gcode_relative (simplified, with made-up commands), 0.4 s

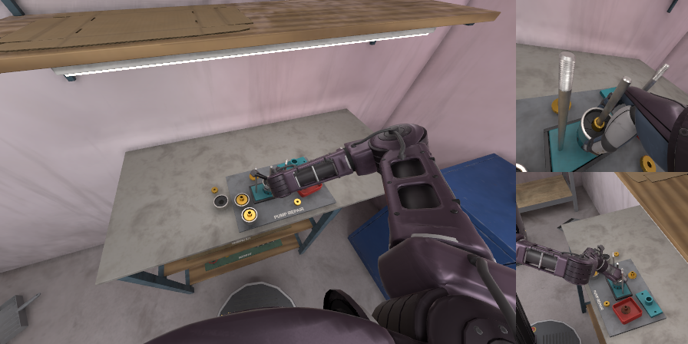R 503 -106 972, 21 28 -94, 79 -61 0, 51, tips 13 5 105, 20 68 105, 5 69 105, -8 36 47, -18 35 43. Base. Head -7 52. Camera 126 -12 1522, 62 -7 -78, -12 -99 0

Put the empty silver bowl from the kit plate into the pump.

G91 G1 X0.0 Y0.0 Z0.0 A0.0 B0.0 C0.0 S62.6
M100 (thumb) -1.8 -28.8 1.8
M100 (index) 1.3 19.5 0.7
M100 (middle) 0.1 17.9 2.1
